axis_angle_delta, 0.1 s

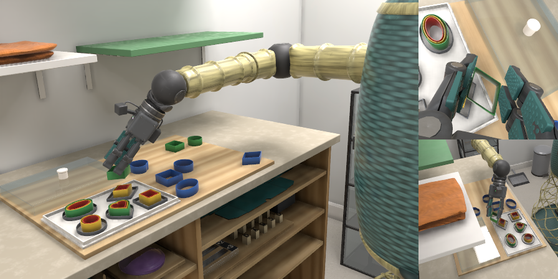R 762 102 97, 49 41 -77, 64 -77 0, 41. Camera 47 834 469, 49 -82 -31, -86 -50 -4

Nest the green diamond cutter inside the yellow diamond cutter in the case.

position: -2.5 2.2 -0.6; rotation: 0.01 0.01 1.00 1.5; gripper: 3.7
